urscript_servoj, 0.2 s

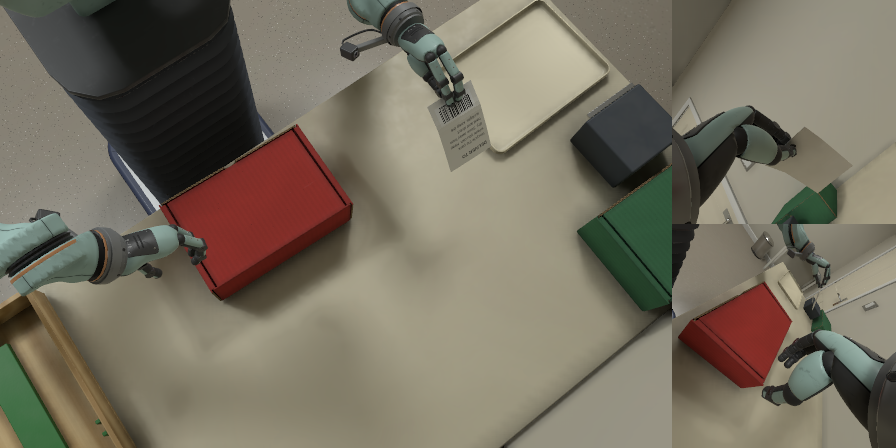R joints 49 59 -38 109 108 -76 -14, 472 -160 161, 18 -1 -98, 14 99 2, 40, tips 13 13 104, 17 66 105, 3 65 105. L joints 6 51 -21 123 -38 -43 102, 510 281 191, 88 -3 -47, -47 2 -88, 0, tips 13 -37 104, 17 -45 106, 4 -46 105. Torso joints 276. Base. Camera 747 -100 966, -23 18 -96, 59 80 1
servoj([0.8547, 1.0281, -0.6548, 1.9076, 1.8813, -1.3290, -0.2490]) # right
rq_move(129) # right
set_thumb([0.013, 0.013, 0.104]) # right
set_index([0.017, 0.066, 0.105]) # right
set_middle([0.003, 0.065, 0.105]) # right
servoj([0.1000, 0.8859, -0.3599, 2.1480, -0.6580, -0.7577, 1.7749]) # left
rq_move(255) # left
set_thumb([0.013, -0.037, 0.104]) # left
set_index([0.017, -0.045, 0.106]) # left
set_middle([0.004, -0.046, 0.105]) # left
set_torso([0.276])
set_base([0.000, 0.000, 0.0000])

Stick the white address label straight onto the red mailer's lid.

servoj([0.8522, 1.0266, -0.6552, 1.9058, 1.8795, -1.3275, -0.2516]) # right
set_index([0.018, 0.065, 0.106]) # right
set_middle([0.003, 0.066, 0.105]) # right
servoj([0.1177, 0.7871, -0.4704, 2.2290, -0.6804, -0.8791, 1.7064]) # left
rq_move(254) # left
set_thumb([0.016, -0.050, 0.098]) # left
set_index([0.017, -0.033, 0.101]) # left
set_middle([0.004, -0.041, 0.102]) # left
